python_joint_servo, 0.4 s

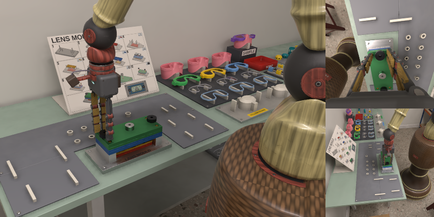R joints 6 13 38 97 0 32 118, 535 -56 102, 0 0 -100, 83 -56 0, 46. Torso joints 239. Base. Camera 108 604 573, 32 -83 -46, -93 -38 4
arm.servo_j([0.113, 0.224, 0.668, 1.693, 0.001, 0.552, 2.057])
arm.gripper.move(0.046)
torso.move(0.239)
base.move(0.000, 0.000, 0.000)

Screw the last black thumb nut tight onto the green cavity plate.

arm.servo_j([0.127, 0.146, 0.625, 1.726, 0.001, 0.641, 2.043])
